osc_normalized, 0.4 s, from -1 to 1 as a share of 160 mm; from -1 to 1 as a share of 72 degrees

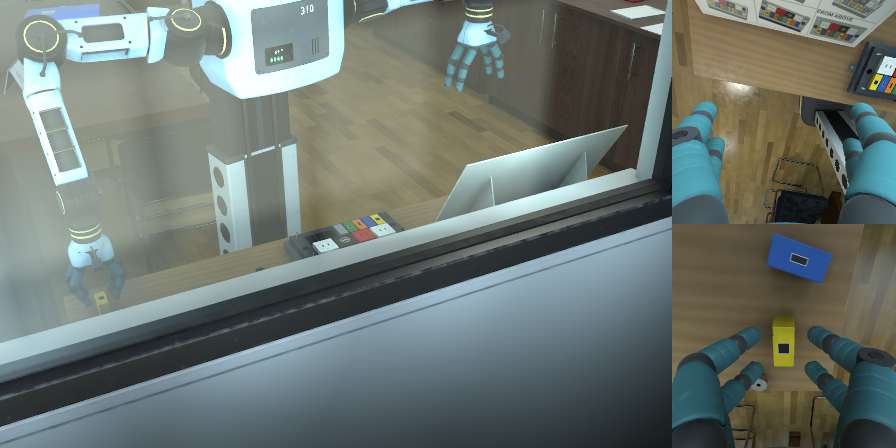R 182 -542 51, 0 0 -100, -16 -99 0, 39, tips 18 -27 131, 19 28 131, -19 28 131, -19 -28 131. L 321 360 338, 0 0 -100, 0 -100 0, 112, tips 19 66 131, 19 -66 131, -19 -66 131, -19 66 131. Base. Camera 1537 -896 966, -71 49 -51, 59 81 -3

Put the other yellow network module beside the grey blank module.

[0.002, 0.003, -0.071, 0.000, 0.000, 0.000, 0.59, 0.000, 0.040, 0.000, 0.000, -0.029, 0.000, 0.000, -0.029, 0.000, 0.000, 0.028, 0.000, 0.000, 0.000, 0.000, 0.000, 0.000, 0.000, -1.00, 0.000, 0.000, 0.000, 0.000, 0.000, 0.000, 0.000, 0.000, 0.000, 0.000, 0.000, 0.000, 0.000, 0.000, 0.000]
